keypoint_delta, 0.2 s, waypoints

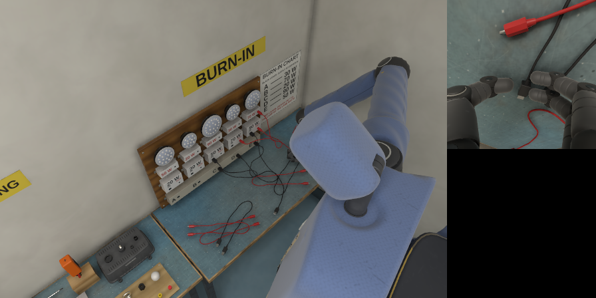R 325 1413 1197, 10 98 19, -98 6 19, 24, tips 0 -24 159, 15 23 160, -15 23 160. Base. Camera 1424, -6 73 68, 100 8 0

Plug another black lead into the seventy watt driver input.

R515500494504501499495501501t500500500i500500500m500500500 B500500500
